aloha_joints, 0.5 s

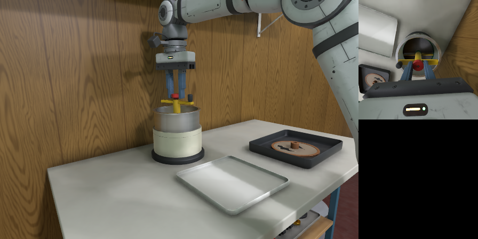R joints 6 20 69 0 91 72, 600 -52 192, -1 0 -100, 98 21 0, 28. Torso joints 240. Camera 136 413 262, 68 -70 -22, -72 -69 -3
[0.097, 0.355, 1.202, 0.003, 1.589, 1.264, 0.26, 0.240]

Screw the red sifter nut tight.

[0.097, 0.355, 1.203, 0.003, 1.588, 1.254, 0.17, 0.240]
